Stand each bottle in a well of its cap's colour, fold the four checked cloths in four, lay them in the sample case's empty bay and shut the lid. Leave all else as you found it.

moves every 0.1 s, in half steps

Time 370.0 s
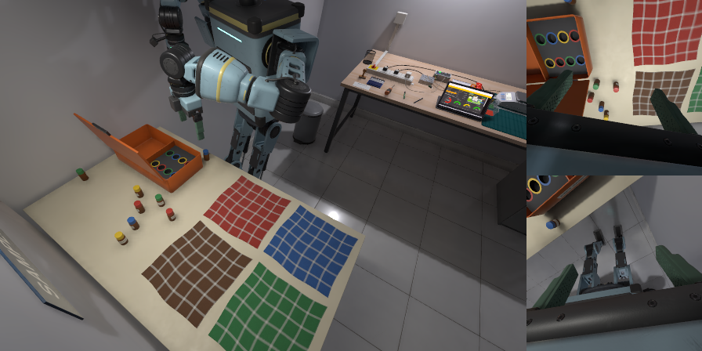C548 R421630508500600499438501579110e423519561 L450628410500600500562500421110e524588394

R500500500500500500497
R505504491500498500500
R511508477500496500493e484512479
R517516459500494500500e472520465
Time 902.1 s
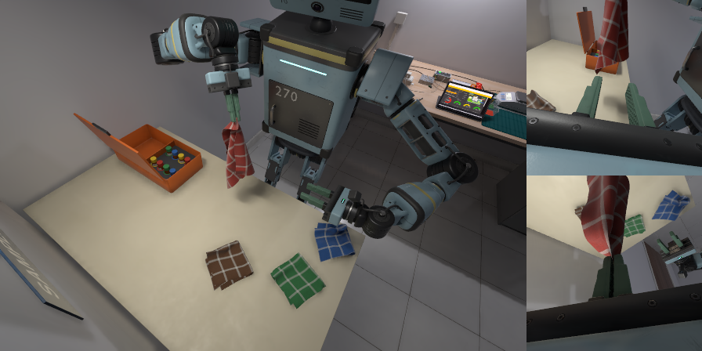C548 R488604391519588456591501541002e426587464 L541647364417510555555500584035e652629373

R503496523527490513500
R502498520528490512500
R502500517524492510500
R501500514518494508500
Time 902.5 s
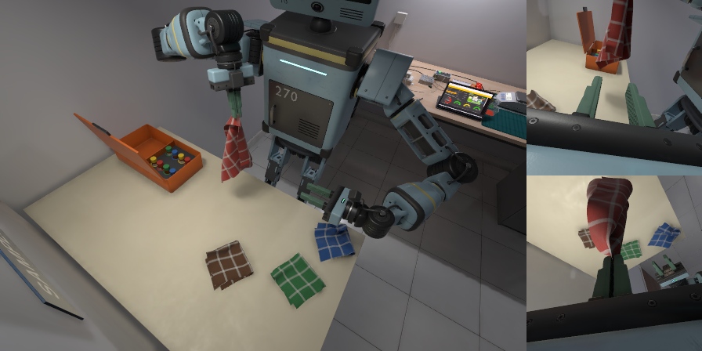C548 R489603396513596475588500547002e430582458 L541647364417510555555500584035e652629373

R500498512512496507500
R500498507510496506500
R501500503
hold
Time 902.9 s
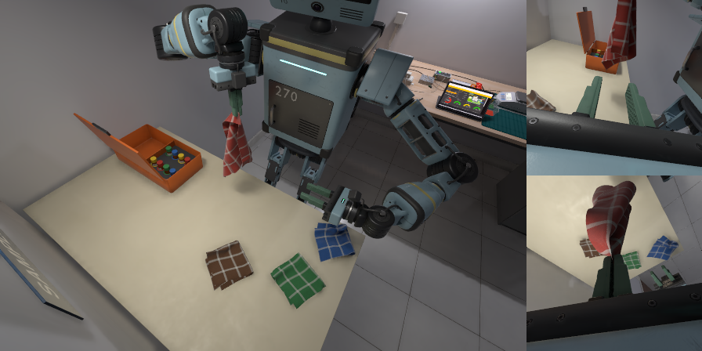C548 R489603397510598483587500549002e432580456 L541647364417510555555500584035e652629373

hold
hold
hold
hold
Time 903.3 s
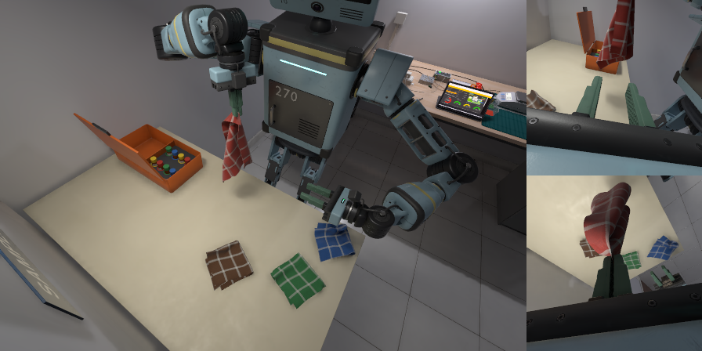C548 R489603397510598482587500549002e432580456 L541647364417510555555500584035e652629373

hold
hold
hold
hold
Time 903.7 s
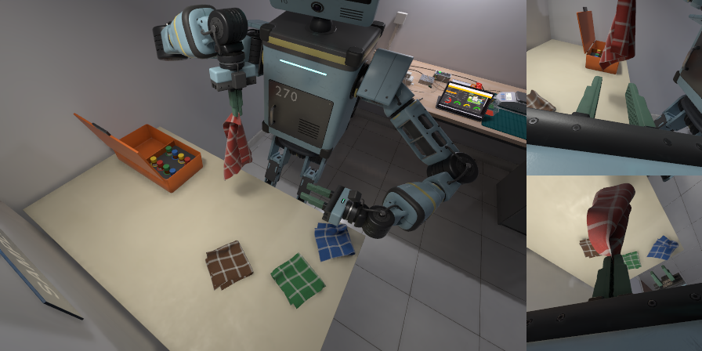C548 R489603397510598482587500549002e432580456 L541647364417510555555500584035e652629373

hold
hold
hold
hold
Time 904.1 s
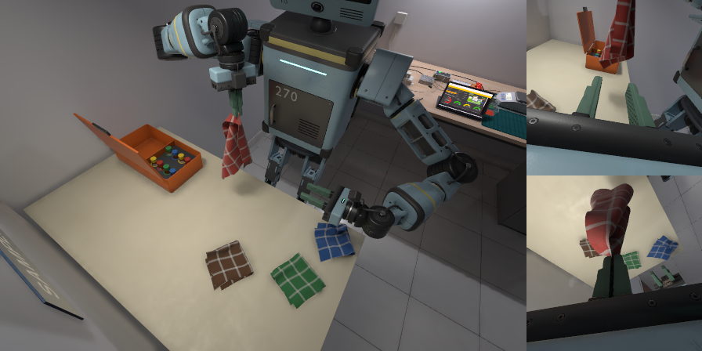C548 R489603397510598482587500549002e432580456 L541647364417510555555500584035e652629373

hold
hold
hold
hold
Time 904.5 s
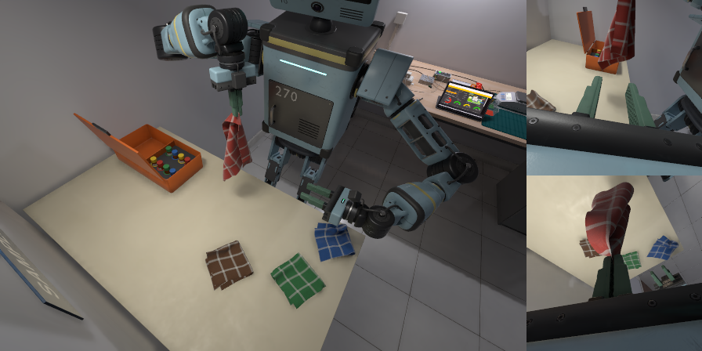C548 R489603397510598482587500549002e432580456 L541647364417510555555500584035e652629373

hold
hold
hold
hold
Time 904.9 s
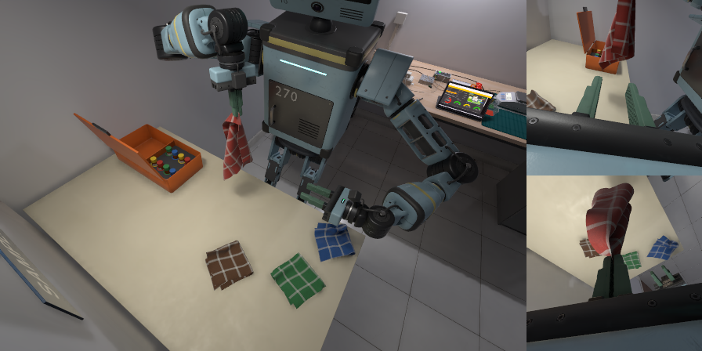C548 R489603397510598482587500549002e432580456 L541647364417510555555500584035e652629373

hold
hold
hold
hold
